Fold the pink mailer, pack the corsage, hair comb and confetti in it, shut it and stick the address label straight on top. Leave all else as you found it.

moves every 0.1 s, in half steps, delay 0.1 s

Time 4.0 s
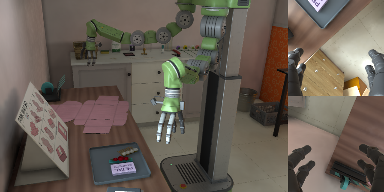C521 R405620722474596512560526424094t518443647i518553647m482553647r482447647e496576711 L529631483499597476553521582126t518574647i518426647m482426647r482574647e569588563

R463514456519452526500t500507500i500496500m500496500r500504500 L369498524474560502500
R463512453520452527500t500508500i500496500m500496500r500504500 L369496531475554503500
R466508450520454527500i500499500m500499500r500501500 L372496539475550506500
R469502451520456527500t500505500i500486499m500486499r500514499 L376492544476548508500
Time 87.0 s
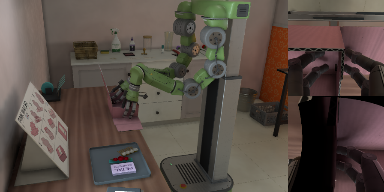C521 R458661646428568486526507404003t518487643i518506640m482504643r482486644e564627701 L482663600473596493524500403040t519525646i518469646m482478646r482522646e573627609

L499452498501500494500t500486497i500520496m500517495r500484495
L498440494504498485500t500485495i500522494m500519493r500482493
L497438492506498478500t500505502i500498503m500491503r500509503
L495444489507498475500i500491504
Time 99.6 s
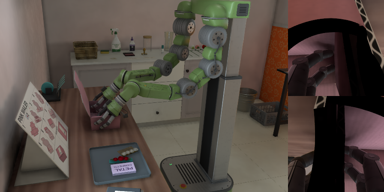C521 R436660612429569487525507403013t518484644i518514644m482507645r482486645e537616674 L449661563432570477524493403013t519515644i518487643m482493646r482515644e565624601

hold
hold
R498500507 L501494502i500499500
R497500510 L500494500r500498499
Lt500501500
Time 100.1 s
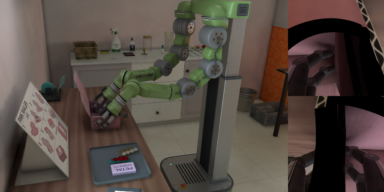C521 R436660613429569487525507403013t518484644i518514644m482508645r482486645e537616674 L449661563432570477525493403013t519515644i518487643m482492646r482515645e565624601

hold
hold
hold
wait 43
R502498506497502510500 L502494499498500511500
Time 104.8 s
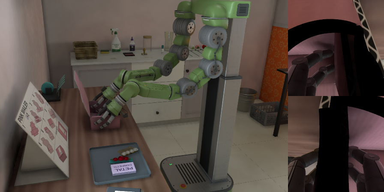C521 R436660613429569487525507404013t518484644i518514644m482508645r482486645e537616674 L449661563432570478524493403014t519516644i518486643m482492646r482515644e565624601

R506496505496502518500 L502492499496504518500
R509496506495502521500 L504494499495504521500
R509496506494502519500 L502494499495504521500
R506508505497502512500 L502506499496502515500
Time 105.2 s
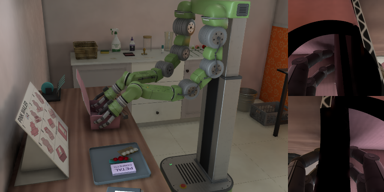C521 R436659613423562486524507403013t518484644i518514644m482509645r482486645e540619676 L448660563425562478523493403014t519516644i518486643m482492646r482515644e569626602

R502520503 L500516497
R500526503 L499522496
R501528504i500501500 L500526497
Rt500496501i500504501m500499499r500498500 Lt500503501i500496501m500501498r500502500
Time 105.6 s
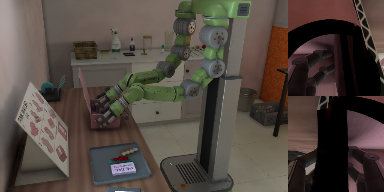C521 R437659613421559485523506403014t518484644i518514644m482508645r482486645e541619676 L448659563423559477523492403014t519516644i518486643m482492646r482515644e569626602

Rt500490502i500511502m500512501r500490501 Lt500509502i500489503m500488500r500510502
Rt500487502i500515503m500520501r500485502 Lt500513502i500485503m500479500r500514502
Ri500513502m500521501r500486502 Li500487502m500478501r500513502
R504520505500500510500m500514500 Lm500486501
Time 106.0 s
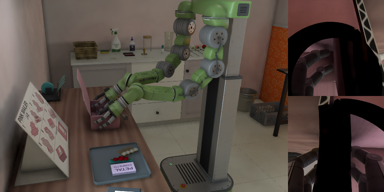C521 R436660613422561486523506403030t518476646i518522646m482517646r482479645e540619676 L448660563423560477523492403030t519524646i518478646m482484646r482522646e569626602

Rt500498500m500506500
Rt500499500
hold
hold
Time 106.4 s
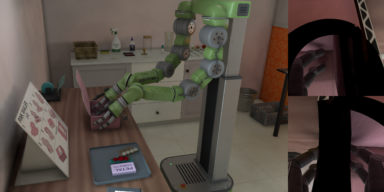C521 R436659613421560486523506403043t518471646i518530647m482530646r482470647e540619676 L448660563423560476524492403043t519530646i518470646m482470647r482529646e569626602

L504520499
R505514504 L506526501
R506508505 L506530501
R505508504 L506532501
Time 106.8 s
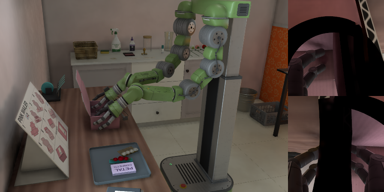C521 R436659613421560486522506403043t518470646i518530647m482530646r482470647e540619676 L448660563423560476524492403044t519530646i518470646m482470647r482530646e569626602

L507532500
hold
L506528501
R501522502 L506516501500506510500
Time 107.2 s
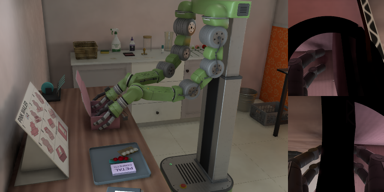C521 R437659614420559486522507403043t518470646i518530647m482530646r482470647e541620676 L448660562424561476524492403044t519530646i518470646m482470647r482530646e568626601

R501534502 L506504501
R502536503 L503502500
R502536506
hold
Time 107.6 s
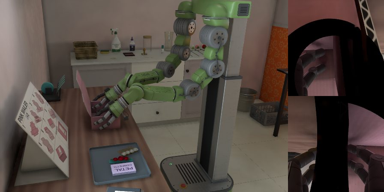C521 R437660613421560485523506403043t518470646i518530647m482530646r482470647e541619676 L448660563423559477523492403044t519530646i518470646m482470647r482530646e569626602

R500528507 L502504499
R500508507 L502498499
R501484509500502510500 L503486500501502502500
R511462509502502499500 L514468502503502490500
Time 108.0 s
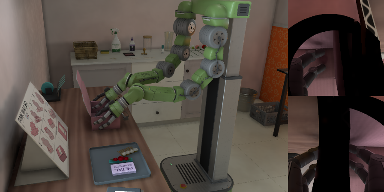C521 R437659614422561486522507403043t518470646i518530647m482530646r482470647e541619676 L448659563423559477523493403044t519530646i518470646m482470647r482530646e570627602

R529446509504502485500 L528450507505500479500
R544454510505502479500 L544456513505498476500
R548472512504500482500 L547470513506498481500
R531490509502500489500 L531488509
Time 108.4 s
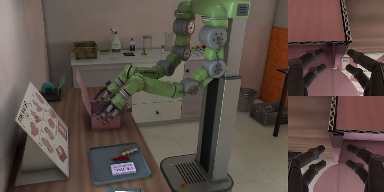C521 R443651615429569489522507403043t518470646i518530647m482530646r482470647e542617676 L455652564431569479523493403044t519530646i518470646m482470647r482530646e569624602

hold
L501502502500500497500
R500500500
hold
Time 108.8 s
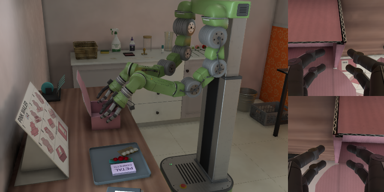C521 R445651616431572489522507403043t518470646i518530647m482530646r482470647e542616677 L457651564434572479523493403044t519530646i518470646m482470647r482530646e570623602

R504498502
hold
R502500503
R502500503 L501498502
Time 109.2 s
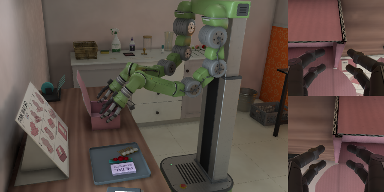C521 R446651616431572489522507403043t518470646i518530647m482530646r482470647e543616677 L457651565434572479523493403044t519530646i518470646m482470647r482530646e570623602

hold
hold
R507484502501502492500 L504490502501502494500
R510470503503502483500 L507478502502502489500
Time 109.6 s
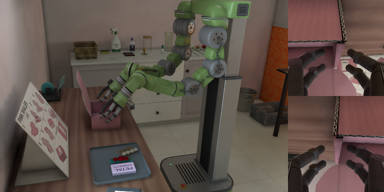C521 R446650616433573490522507403043t518470646i518530647m482530646r482470647e542616677 L457651565435573480522493403044t519530646i518470646m482470647r482530646e570622602

R513452508506504474500 L507466502503500483500
R519448519506506468500t500497500i500503500m500503500r500497500 L510462503505500479500
R523450545506504468500t500494500i500506500m500506500r500494500 L514460505507502475500
R525462576506502468500 L523464508507500475500t499503500i500497500m500497500r500503500
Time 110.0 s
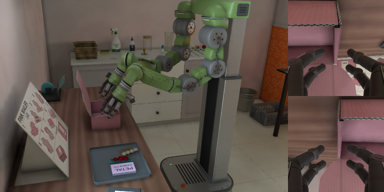C521 R450641620448585495521506402048t518468646i518532647m482532646r482468647e537607675 L460644565445582483520493402044t519530646i518470646m482470647r482530646e563616600

R528474599504500472500 L531466512507500475500t499509500i500491500m500491500r500509500
R526482607502500476500 L539470516507498475500t500514500i500486500m500486500r500514500
R526488610502500476500 L547476517507498475500t500517500i500483500m500482500r500518500
R525488608503500478500 L554482520508498474500t500518500i500481500m500481500r500519500
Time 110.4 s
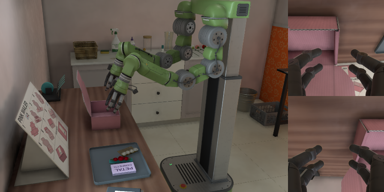C521 R456637641465593496522504403055t518465646i518535647m482535646r482465647e538605684 L468638568460591487520495402069t518543646i518458647m482458647r482542647e561610599

R525490608503500478500 L557484520510498476500t500518500i500481500m500481500r500519500
R526490607503500478500 L559486519510498476500t500516501i500481500m500481500r500519500
R526488607503500478500 L560486521510496476500t500513500i500486500r500514500
R525488608503498478500 L561486522510496476500
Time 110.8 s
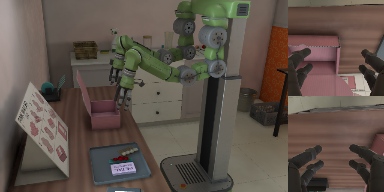C521 R461634663479598498523503403055t518465646i518535647m482536646r482465647e540602693 L480635572477597492522497402112t518564647i518436647m482436647r482564647e562604599

R523490607503498478500e498482534 L559486524510498476500e504478502
R524490604502500479500 L557486520510498476500
R522492588501500482500 L547488517507498480500
R518492566502500486500e494488519 L537492513505498484500
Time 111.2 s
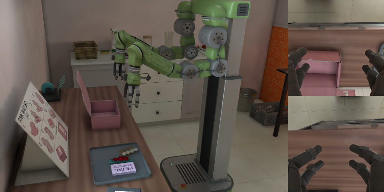C521 R465633682492600498524500403055t518464646i518535647m482536646r482465647e540599698 L491632576490600497523499403118t518567647i518433647m482434647r482567647e564600600

R512496536 L523496508505498489500
R502498513
hold
hold
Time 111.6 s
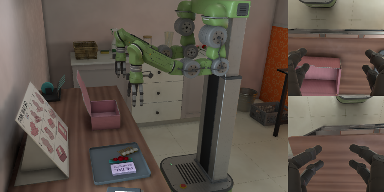C521 R467632689496600499524500403055t518464646i518535647m482536646r482465647e540597701 L495632577497600499524500403119t518567647i518433647m482434647r482567647e565596600

L501500502
hold
hold
R502498499 L503500500
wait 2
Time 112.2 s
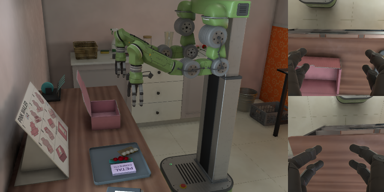C521 R467632689496600499524500403055t518464646i518535647m482536646r482465647e540597701 L495632577497600499524500403119t518567647i518433647m482434647r482567647e565596600

L500500500
hold
B503502500
L503498500 B511510501
B523520501
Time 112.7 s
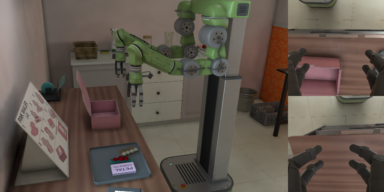C521 R466632688496600499524500403055t518464646i518535647m482536646r482465647e539597699 L494632577497600499524500403118t518567647i518433647m482434647r482567647e564596599

R497500492502500499500 B535529502
R495502486 B542535502
B545538503
B543536502
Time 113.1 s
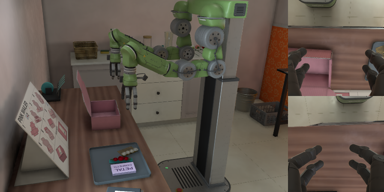C521 R457632674496600499525500403055t518464646i518535647m482536646r482465647e529597687 L485632563496600499524500403118t518567647i518433647m482434647r482567647e555596586

B537531502
B528523502
B516514501
hold
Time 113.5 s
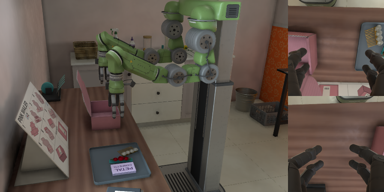C521 R443632655497600500525501403055t518464646i518535647m482536646r482465647e518597669 L472633544497600500525501403118t518567647i518433647m482434647r482567647e544596569

hold
hold
hold
hold
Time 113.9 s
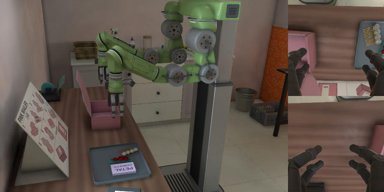C521 R444632656496600499525500403055t518464646i518535647m482536646r482465647e517597668 L473631544496600499525500403118t518567647i518433647m482434647r482567647e543596568

hold
hold
hold
hold
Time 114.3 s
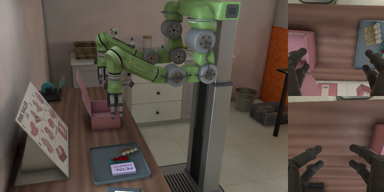C521 R443632654497600500525500403055t518464646i518535647m482536646r482465647e516597668 L472632543497600500525500403118t518567647i518433647m482434647r482567647e543596568

hold
L505500486500508500500
L506502468500518500500
L510504453500528500500
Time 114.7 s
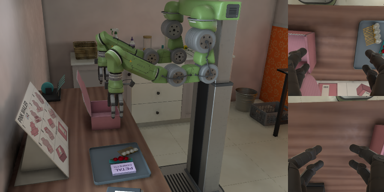C521 R443632655497600499525500403055t518464646i518535647m482536646r482465647e516597668 L473632541497600500521500402118t518567647i518433647m482434647r482567647e542596566

L513504443500536500500
L515504439499540498500
L514502438497538500500
L514504438497538500500e491504474
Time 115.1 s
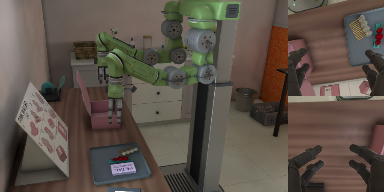C521 R443632655497600499525500403055t518464646i518535647m482536646r482465647e516597668 L475633529498600500495500400118t518567647i518433647m482434647r482567647e541598561

L514504438500538500500e492498471
L515504439500538500500e492494471
L514504438497538500500e493494470
L514504438497540500500e492492471
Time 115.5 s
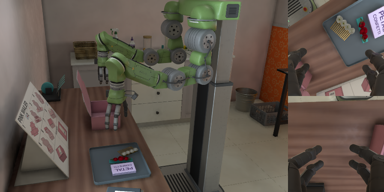C521 R443632655497600499525500403055t518464646i518535647m482536646r482465647e516597668 L478634516498600501468500405118t518567647i518433647m482434647r482567647e539597555

L515502439497540500500e492490469
L515502439498538501500e493488470
L514504441498538501500e491494467
L512506439497540500500e491500467
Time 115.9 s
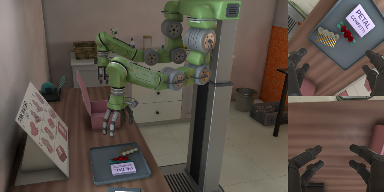C521 R443632655497600499525500403055t518464646i518535647m482536646r482465647e516597668 L480635504499600501445500416118t518567647i518433647m482434647r482567647e538595550

Re497500500 L514508441497540500500e488508464
L513512443498538501500
L512520449498538501500
L511526455497538500500
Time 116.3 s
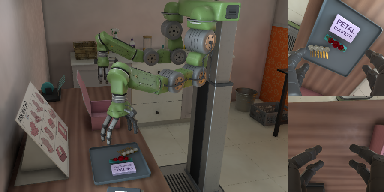C521 R443632655497600500525500403055t518464646i518535647m482536646r482465647e516597668 L482638491499600501424500435118t518567647i518433647m482434647r482567647e536596543

L511534460497538500500
L508544464497540500500
L508548467498538501500
L507542475498532501500
